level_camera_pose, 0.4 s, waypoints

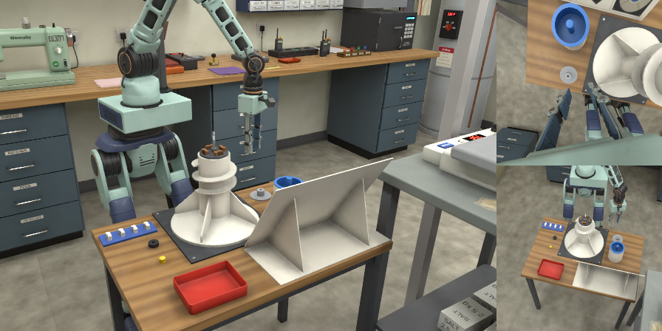R 23 528 1381, 1 100 -1, -52 0 -86, 40. Base. Camera 737, 1 40 92, 100 -1 0
R506632595501600499448500414040 B500500500

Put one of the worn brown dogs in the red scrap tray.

R485611574500600500424500435040
